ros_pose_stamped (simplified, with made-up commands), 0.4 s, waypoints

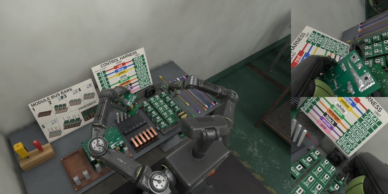R 460 -256 239, 1 0 -100, 98 17 1, 12, tips 15 28 124, 15 66 125, 7 43 74, -10 41 66, -22 39 60. L 594 44 265, 7 -15 -99, -44 88 -16, 96, tips 14 7 124, 22 -109 121, 4 -105 126, -12 -108 121, -28 -103 103. Base. Camera -139 480 1339, 48 -41 -78, -60 -80 5
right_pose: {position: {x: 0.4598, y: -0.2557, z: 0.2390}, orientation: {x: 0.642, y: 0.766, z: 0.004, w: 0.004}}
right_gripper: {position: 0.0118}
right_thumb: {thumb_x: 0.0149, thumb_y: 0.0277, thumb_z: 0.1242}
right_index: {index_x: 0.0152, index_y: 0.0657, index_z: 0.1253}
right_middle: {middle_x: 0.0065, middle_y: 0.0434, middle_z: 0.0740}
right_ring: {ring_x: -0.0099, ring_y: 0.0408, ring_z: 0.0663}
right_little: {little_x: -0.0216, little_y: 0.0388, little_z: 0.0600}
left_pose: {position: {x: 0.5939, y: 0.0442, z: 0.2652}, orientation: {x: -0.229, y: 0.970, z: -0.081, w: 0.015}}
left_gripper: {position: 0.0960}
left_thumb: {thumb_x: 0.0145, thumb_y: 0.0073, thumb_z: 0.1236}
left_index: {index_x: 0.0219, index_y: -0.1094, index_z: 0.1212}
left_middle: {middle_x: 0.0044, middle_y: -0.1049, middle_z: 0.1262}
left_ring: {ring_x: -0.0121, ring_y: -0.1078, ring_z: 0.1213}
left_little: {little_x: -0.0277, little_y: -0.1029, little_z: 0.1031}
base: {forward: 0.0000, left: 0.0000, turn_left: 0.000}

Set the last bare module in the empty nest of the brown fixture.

right_pose: {position: {x: 0.4596, y: -0.2583, z: 0.2383}, orientation: {x: 0.643, y: 0.766, z: 0.005, w: 0.002}}
right_gripper: {position: 0.0116}
right_thumb: {thumb_x: 0.0150, thumb_y: 0.0277, thumb_z: 0.1242}
right_index: {index_x: 0.0151, index_y: 0.0659, index_z: 0.1253}
right_middle: {middle_x: 0.0064, middle_y: 0.0427, middle_z: 0.0735}
right_little: {little_x: -0.0214, little_y: 0.0388, little_z: 0.0601}
left_pose: {position: {x: 0.5936, y: 0.0416, z: 0.2681}, orientation: {x: -0.229, y: 0.970, z: -0.080, w: 0.016}}
left_gripper: {position: 0.0845}
left_thumb: {thumb_x: 0.0121, thumb_y: -0.0301, thumb_z: 0.1248}
left_index: {index_x: 0.0220, index_y: -0.0898, index_z: 0.1259}
left_middle: {middle_x: 0.0047, middle_y: -0.0881, middle_z: 0.1263}
left_ring: {ring_x: -0.0117, ring_y: -0.0963, ring_z: 0.1242}
left_little: {little_x: -0.0286, little_y: -0.1036, little_z: 0.1022}
base: {forward: -0.0155, left: 0.1080, turn_left: 0.128}
